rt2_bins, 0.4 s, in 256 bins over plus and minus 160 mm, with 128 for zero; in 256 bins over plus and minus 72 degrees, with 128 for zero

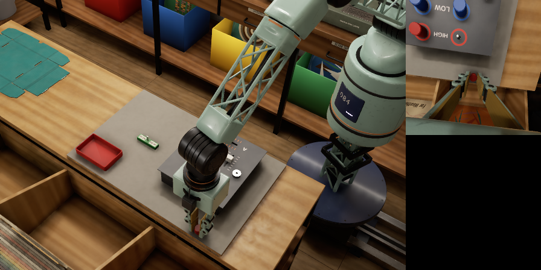R 912 220 41, 0 0 -100, -43 90 0, 22. Base. Camera 1253 761 1154, -35 -56 -75, -87 49 4

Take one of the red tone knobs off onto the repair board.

0 128 128 128 128 128 128 203 128 128 128
